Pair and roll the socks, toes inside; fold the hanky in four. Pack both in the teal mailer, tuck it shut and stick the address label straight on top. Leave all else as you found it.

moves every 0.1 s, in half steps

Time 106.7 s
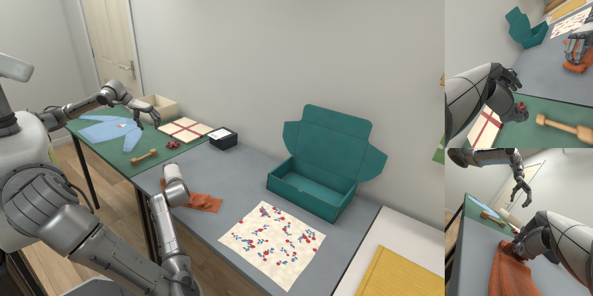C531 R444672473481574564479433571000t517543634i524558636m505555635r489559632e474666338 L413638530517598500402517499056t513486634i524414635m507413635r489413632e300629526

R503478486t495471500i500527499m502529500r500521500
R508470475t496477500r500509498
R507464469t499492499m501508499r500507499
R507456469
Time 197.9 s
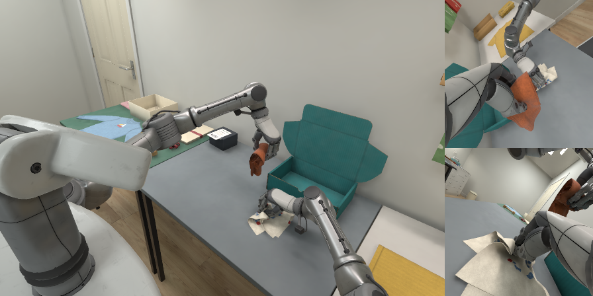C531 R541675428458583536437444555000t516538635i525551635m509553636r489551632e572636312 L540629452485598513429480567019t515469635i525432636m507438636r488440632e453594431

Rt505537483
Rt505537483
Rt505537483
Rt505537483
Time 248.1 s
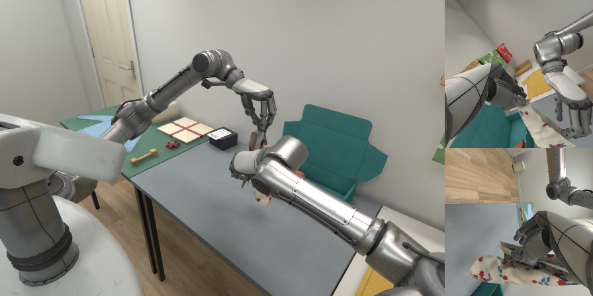C531 R523621409520577561405500531024t515531635i525571635m507571635r489572631e584597301 L532582418529594481421534552000t517458635i525446636m506447636r489448631e426591443

R501500496 Lt505465483
Lt505465483
Lt505465483
Lt505465483
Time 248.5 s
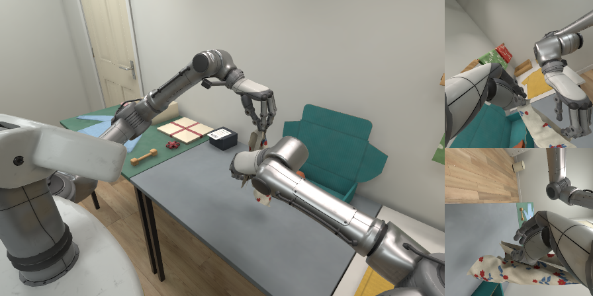C531 R523621409520577561405500531024t515531635i525571635m507571635r489572631e584597300 L532582418529594481421534552000t517458635i525446636m506447636r489448631e426591443

Lt505465483
Lt505465483
Lt505465483
Lt505465483
Lt505465483
Lt505465483
R501500496 Lt505465483
R503518488500492500500 Lt505465483
R506536481500482500500 Lt505465483
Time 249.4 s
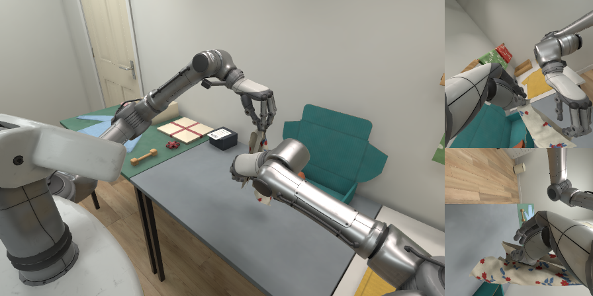C531 R523624408518577562404500528024t515531635i525571635m507571635r489572631e584597299 L532582418529594481421534552000t517458635i525446636m506447636r489448631e426591443

R511546478500476500500 Lt505465483
R510542482500476500500 Lt505465483
R507528497500484500500 Lt505465483
R505510515 Lt505465483
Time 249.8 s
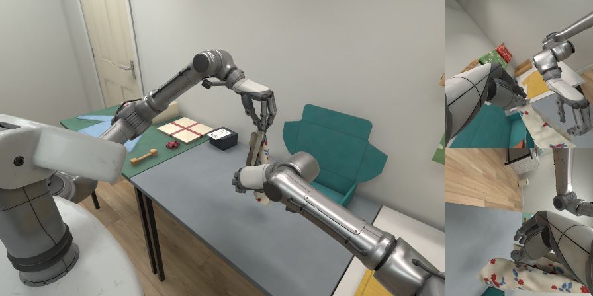C531 R525631406509576564401500514024t515531635i525571635m507571635r489572631e585601295 L532582418529594481421534552000t517458635i525446636m506447636r489448631e426591443

R502500525 Lt505465483
R502498527 Lt505465483
R502498527 Lt505465483
R504498526 Lt505465483
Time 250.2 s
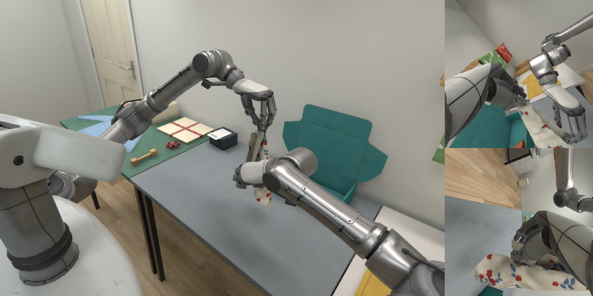C531 R526631411509577563401500514024t515531635i525571635m507571635r489572631e584601300 L532582418529594481421534552000t517458635i525446636m506447636r489448631e426591443

R502498525 Lt505465483
R502498525 Lt505465483
R500498516 Lt505465483
Lt505465483
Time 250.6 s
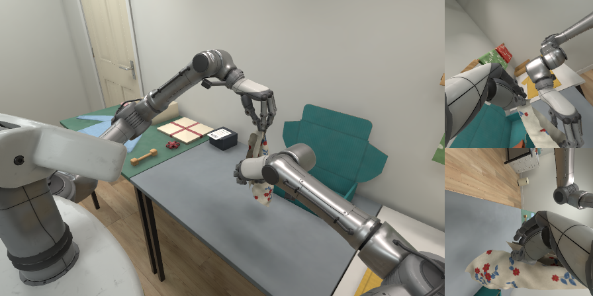C531 R526632417509577563401500514024t515531635i525571635m507571635r489572631e582601304 L532582418529594481421534552000t517458635i525446636m506447636r489448631e426591443

Lt505465483
Lt505465483
Lt505465483
Lt505465483
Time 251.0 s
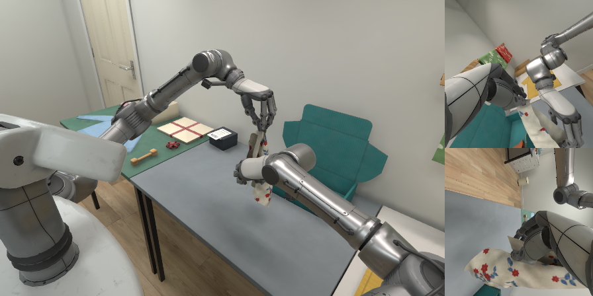C531 R526631417509577564401500514024t515531635i525571635m507571635r489572631e582601304 L532582418529594481421534552000t517458635i525446636m506447636r489448631e426591443

Lt505465483
Lt505465483
Lt505465483
Lt505465483
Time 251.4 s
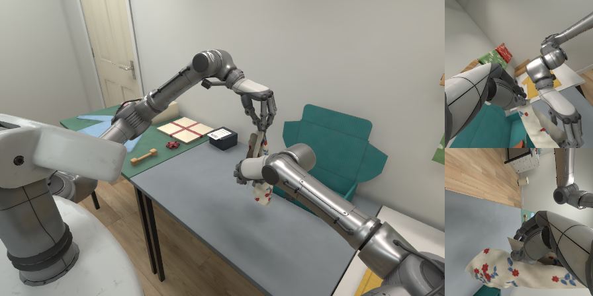C531 R526631417509577564401500514024t515531635i525571635m507571635r489572631e582602304 L532582418529594481421534552000t517458635i525446636m506447636r489448631e426591443

Lt505465483
Lt505465483
Lt505465483
Lt505465483
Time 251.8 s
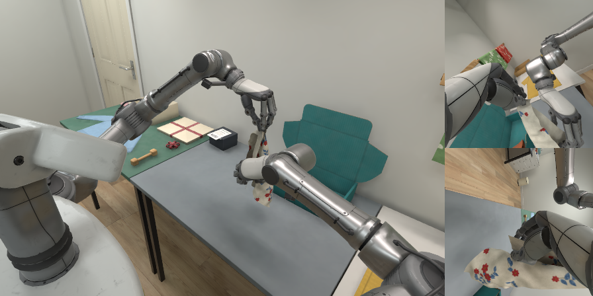C531 R527631417509577564401500514024t515531635i525571635m507571635r489572631e582602304 L532582418529594481421534552000t517458635i525446636m506447636r489448631e426591443

Lt505465483
Lt505465483
Lt505465483
Lt505465483
Rt500503500i500499500m500499500r500499500 Lt505465483
Rt501506500i500495500m500495500r500495500 Lt505465483
Rt501506500 Lt505465483
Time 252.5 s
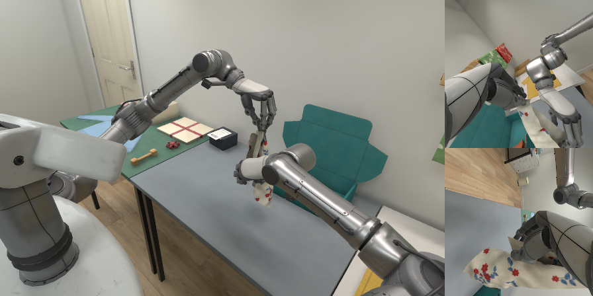C531 R527631417509577564401500514020t516533635i525570635m507569635r489570631e582602304 L532582418529594481421534552000t517458635i525446636m506447636r489448631e426591443

Rt501506500i500495500m500495500r500495500 Lt505465483
Rt501505500i500495500m500495500r500495500 Lt505465483
Rt501505500i500495500m500495500r500495500 Lt505465483
Rt501505500i500495500m500495500r500495500 Lt505465483
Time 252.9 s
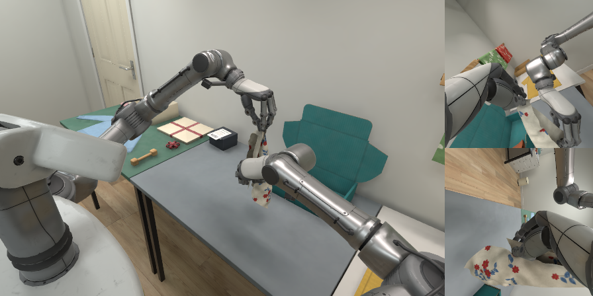C531 R527631417509577564401500514007t517540635i525563636m507563635r489564631e582602304 L532582418529594481421534552000t517458635i525446636m506447636r489448631e426591443

Rt501505500i500495500m500495500r500495500 Lt505465483
Rt501505500i500495500m500495500r500495500 Lt505465483
Rt501505500i500494500m500495500r500495500 Lt505465483
R503496497t501506500i500494500m500495500r500495500 Lt505465483
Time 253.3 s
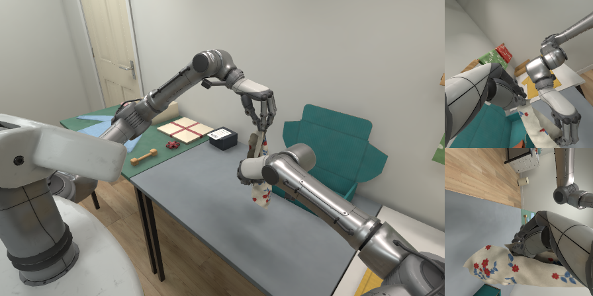C531 R527631417509577564401500514000t517544635i525558636m507557636r489558632e582602304 L532582418529594481421534552000t517458635i525446636m506447636r489448631e426591443

R525490489491506504500i499493498m500494499r500494500 L502506509502504500500t505465483
R553482483482510508500t501508497m500497499 L508516520502508502500t505465483
R568476479476512513500t503522492i497488496m499493497 L510522527502508502500t505465483
R571476477476514513500t505535485i495483493m499490495 L510524527503508505500t505465483
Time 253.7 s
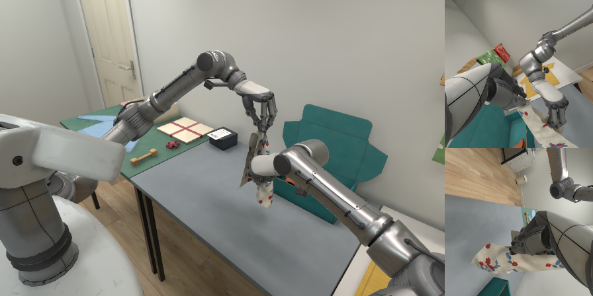C531 R535629414508583555402496520000t517542636i525554636m507555636r489552632e583598302 L533585422527594481423533555000t517458635i525446636m506447636r489448631e428592442

R571476477476514513500t505541482i495481491m499489494e504472491 L510524527503508505500t505465483
R571476477476514513500t505539482 L509522525503510503500t505465483
R570474479475514513500t505537482i492484492 L511524525503510503500t505465483
R570476481475512513500t505536483i493480491 L512524527505508503500t505465483
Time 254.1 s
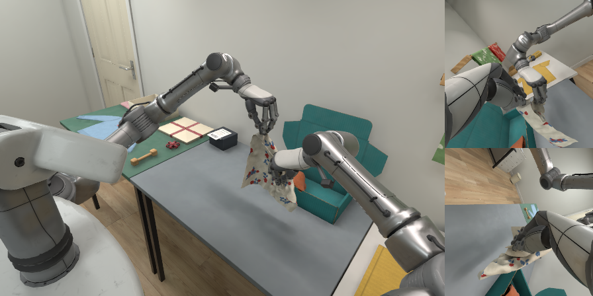C531 R549625409505591542405492530000t518547635i526554636m508555636r489552632e584593299 L535590427524595481426531560000t517458635i525446636m506447636r489448631e433593441

R569474485477510511500t505536483 L517526526505506505500t505465483
R569468487482508508500t504536483 L517526524505504505500t505465483
R567462493485504505500t505536483 L522528519505502505500t505465483
R566460497485502505500t505536483 L524532520507500506500t505465483
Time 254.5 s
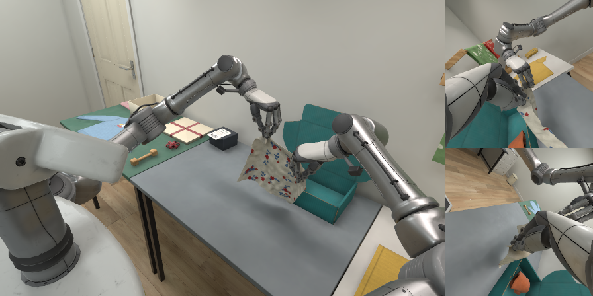C531 R563620406500596528408489537000t518547635i527555636m508555636r488553632e583589301 L538596433519596482428526564000t517458635i525446636m506447636r489448631e439593440

R566458501487500505500t505536483m498488494e478466550 L526532520507500506500t504465483
R566460501487500503500t505536483 L526534520507498506500t504465483
R566458499487502503500t505536483r500493497 L527534518507498506500t504465483
R564460498487502503500t505536482 L525532518507500506500t504466483
